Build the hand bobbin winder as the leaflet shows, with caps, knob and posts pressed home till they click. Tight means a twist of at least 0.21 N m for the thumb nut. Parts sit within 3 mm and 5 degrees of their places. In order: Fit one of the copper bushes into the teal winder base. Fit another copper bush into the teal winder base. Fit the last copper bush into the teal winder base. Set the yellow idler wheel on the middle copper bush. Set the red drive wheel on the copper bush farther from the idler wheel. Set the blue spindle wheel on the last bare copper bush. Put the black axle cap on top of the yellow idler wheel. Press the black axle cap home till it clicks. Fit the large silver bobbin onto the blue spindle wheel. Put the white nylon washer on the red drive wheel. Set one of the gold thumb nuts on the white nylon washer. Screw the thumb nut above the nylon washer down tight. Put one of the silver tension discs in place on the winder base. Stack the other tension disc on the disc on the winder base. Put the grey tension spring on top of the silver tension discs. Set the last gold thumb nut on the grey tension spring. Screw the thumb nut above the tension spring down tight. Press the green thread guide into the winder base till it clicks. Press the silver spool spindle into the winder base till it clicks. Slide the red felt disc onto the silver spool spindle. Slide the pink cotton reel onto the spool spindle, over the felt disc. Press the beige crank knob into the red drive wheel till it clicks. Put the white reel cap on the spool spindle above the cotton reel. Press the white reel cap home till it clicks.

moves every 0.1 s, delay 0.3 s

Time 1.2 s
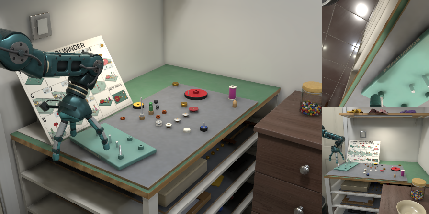C524 R436650516500600500562500578148t500416653i573542653m427542653e409567482

hold
B500500497
B500500490
B500500480
R501500500 B500500469
B500500459
B500500451
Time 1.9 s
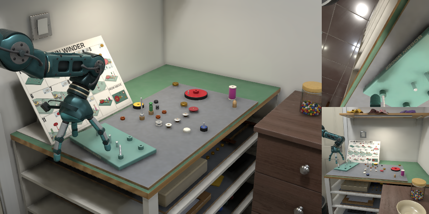C524 R439650514500600500565500576148t500416653i573542653m427542653e411567481

R501500499 B500500443
R501500499 B500500436
R501500500 B500500431
B500500426
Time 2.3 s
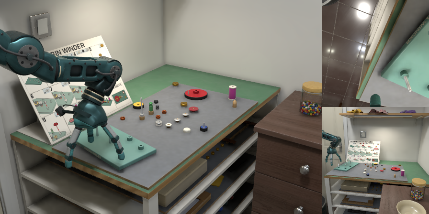C524 R453650500500600500575500566148t500416653i573542653m427542653e420567471

B500500422
B500500420
B500500420
B500500420
